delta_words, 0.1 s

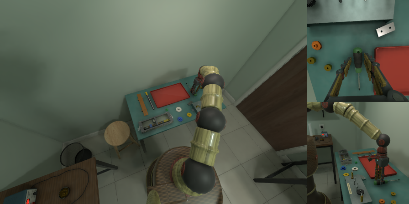R 431 945 758, 0 100 -1, -94 0 -35, 45. Base. Camera 1738, 0 84 55, 100 0 0

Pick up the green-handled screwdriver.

R down 17 near 1 tipaway 0 B500500500
